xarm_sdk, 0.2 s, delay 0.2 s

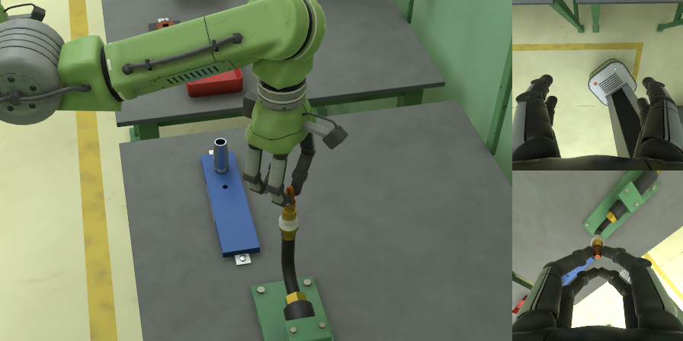R 465 -586 222, 0 0 -100, -99 -15 0, 7, tips 19 -11 147, 18 12 147, -18 6 145, -18 -6 145. L 382 -74 186, 1 -2 -100, -64 -77 1, 126, tips 18 74 147, 18 -74 147, -18 -74 147, -18 74 147. Base. Camera -165 -1101 979, 56 49 -67, 66 -75 0
right.set_servo_cartesian([465.0, -586.1, 221.7, 179.8, 0.1, -81.3])
right.set_gripper_position(48)
right.move_thumb(18.7, -11.3, 146.6)
right.move_index(18.4, 11.8, 146.7)
right.move_middle(-18.4, 6.4, 145.4)
right.move_ring(-18.4, -5.5, 145.4)
left.set_servo_cartesian([381.5, -74.3, 186.2, 179.2, -1.3, -39.5])
left.set_gripper_position(850)
left.move_thumb(18.4, 74.0, 146.6)
left.move_index(18.4, -74.1, 146.5)
left.move_middle(-18.4, -74.1, 146.5)
left.move_ring(-18.4, 74.1, 146.5)
base.move(0.0, 0.0, 0.0)

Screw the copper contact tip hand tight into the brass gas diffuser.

right.set_servo_cartesian([480.6, -591.2, 221.3, 179.9, 0.0, -136.7])
right.set_gripper_position(0)
right.move_thumb(18.7, -1.2, 142.6)
right.move_index(18.4, -2.7, 140.7)
right.move_middle(-18.4, -4.1, 140.5)
right.move_ring(-18.4, 4.9, 140.5)
left.set_servo_cartesian([381.5, -74.2, 186.3, 179.2, -1.3, -39.5])
